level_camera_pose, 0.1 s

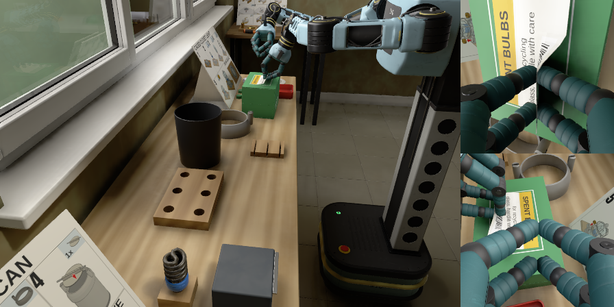R 124 393 1525, -28 58 -77, -94 0 35, 0, tips 19 -5 130, 19 8 130, -19 6 130, -19 -7 130. L 150 457 1401, -43 90 10, 88 44 -20, 0, tips 18 6 130, 19 -6 131, -19 -6 131, -19 6 130. Base. Camera 1373, 0 51 86, 100 0 0
R531598631472558423406500535000t500500500i500500500m500500500r500500500 L537614600457590510588544480000t500500500i500500500m500500500r500500500 B500500500

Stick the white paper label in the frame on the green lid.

R531599630471556423406500535000t500501499i500497498m500496499r500503498 L537614600458590510588544480000t500495497i500512494m500512494r500490496
